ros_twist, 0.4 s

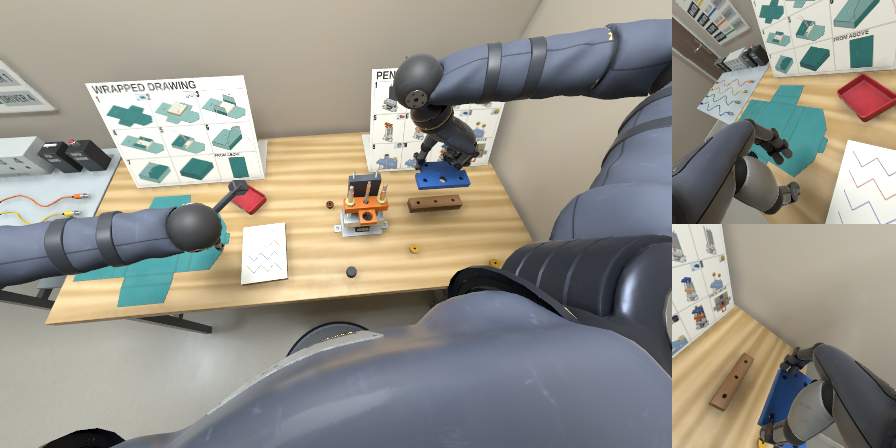R 385 -381 237, -3 -2 -100, -30 -95 3, 74, tips 15 2 125, 24 91 125, 7 91 125, -10 42 56, -22 42 51. L 440 159 132, 0 0 -100, -80 -60 0, 30, tips 15 -24 124, 24 -70 125, 6 -69 125, -10 -40 67, -21 -39 60. Base. Head -21 61. Camera 111 -25 642, 46 -18 -87, -36 -93 0

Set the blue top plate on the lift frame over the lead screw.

right_twist: {linear: {x: 0.115, y: 0.258, z: 0.022}, angular: {x: 0.01, y: 0.02, z: 0.03}}
right_gripper: {position: 0.059}
right_thumb: {thumb_x: 0.000, thumb_y: 0.000, thumb_z: 0.000}
right_index: {index_x: 0.000, index_y: 0.000, index_z: 0.000}
right_middle: {middle_x: 0.000, middle_y: 0.000, middle_z: 0.000}
right_ring: {ring_x: 0.001, ring_y: 0.004, ring_z: -0.002}
right_little: {little_x: 0.000, little_y: 0.000, little_z: 0.000}
left_twist: {linear: {x: 0.000, y: 0.000, z: 0.000}, angular: {x: 0.00, y: 0.00, z: 0.00}}
left_gripper: {position: 0.031}
left_thumb: {thumb_x: 0.000, thumb_y: 0.000, thumb_z: 0.000}
left_index: {index_x: 0.000, index_y: 0.000, index_z: 0.000}
left_middle: {middle_x: 0.000, middle_y: 0.000, middle_z: 0.000}
left_ring: {ring_x: 0.000, ring_y: 0.000, ring_z: 0.000}
left_little: {little_x: 0.000, little_y: 0.000, little_z: 0.000}
cmd_vel: {linear: {x: 0.000, y: 0.000}, angular: {z: 0.000}}
head: {pan: 0.00, tilt: 0.00}
